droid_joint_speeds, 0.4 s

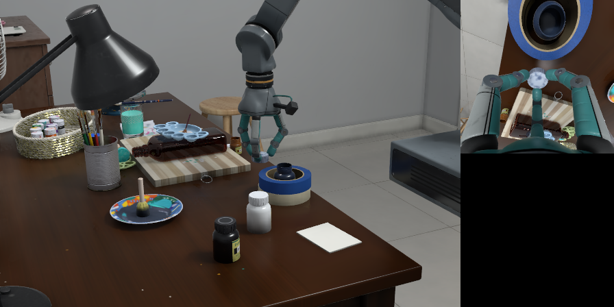R joints -42 46 100 -10 39 -51, 443 347 78, 0 0 -100, 12 99 0, 31, tips 0 -23 146, 21 12 146, -21 12 146. Torso joints 512. Camera -804 921 544, 88 -35 -32, -38 -92 -3

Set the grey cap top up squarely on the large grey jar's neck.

[-0.16, -0.35, 0.45, 0.03, -0.14, -0.28, 0.88, 0.000, 0.000, 0.000, 0.000, -0.003, -0.002, 0.000, 0.003, 0.000, 0.000]
